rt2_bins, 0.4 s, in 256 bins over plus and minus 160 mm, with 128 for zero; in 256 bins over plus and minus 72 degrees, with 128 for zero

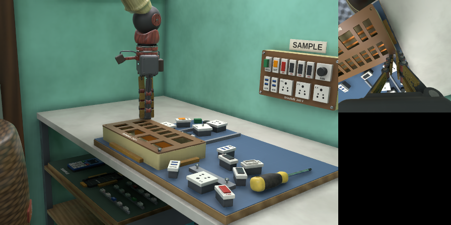R 521 316 82, 1 1 -100, 1 100 1, 7. Camera 304 -818 380, 24 94 -25, 97 -24 2

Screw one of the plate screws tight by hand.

0 127 125 128 128 129 73 255
